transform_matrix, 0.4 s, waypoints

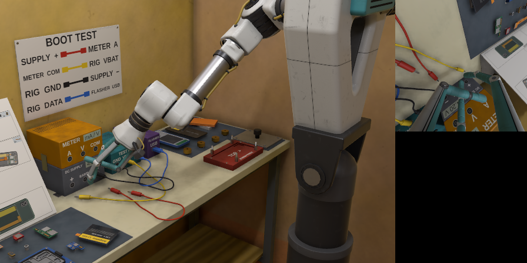R 640 16 58, 49 35 -80, 64 47 60, 41, tips 0 53 154, 12 7 199, -11 7 199. Base. Camera -296 766 646, 57 -74 -36, -79 -62 1
matrix: -0.590 0.645 0.486 0.640 0.808 0.474 0.351 0.016 -0.004 0.600 -0.800 0.058; gripper: 0.041; thumb: 0.000 0.053 0.154; index: 0.012 0.007 0.199; middle: -0.011 0.007 0.199
base: 0.000 0.000 0.000

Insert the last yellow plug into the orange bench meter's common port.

matrix: -0.577 0.653 0.491 0.643 0.817 0.462 0.345 0.022 -0.002 0.600 -0.800 0.008; index: 0.011 0.007 0.199; middle: -0.012 0.007 0.199
